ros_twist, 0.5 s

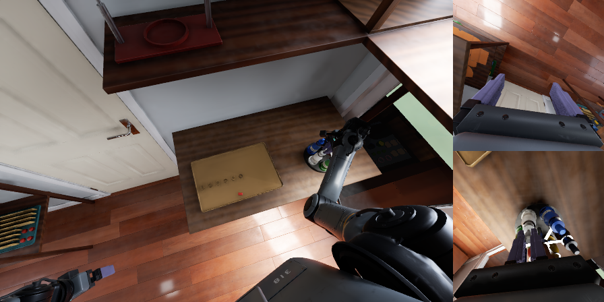R 244 -653 180, 0 0 -100, 83 -55 0, 13. L 301 438 252, 0 0 -100, 0 100 0, 94. Base. Head -31 66. Camera 211 -31 943, 35 -22 -91, -52 -85 0

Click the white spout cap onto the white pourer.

right_twist: {linear: {x: -0.001, y: 0.000, z: -0.025}, angular: {x: 0.00, y: 0.00, z: 0.00}}
right_gripper: {position: 0.000}
left_twist: {linear: {x: 0.000, y: 0.000, z: 0.000}, angular: {x: 0.00, y: 0.00, z: 0.00}}
left_gripper: {position: 0.094}
cmd_vel: {linear: {x: 0.000, y: 0.000}, angular: {z: 0.000}}
head: {pan: 0.00, tilt: 0.00}
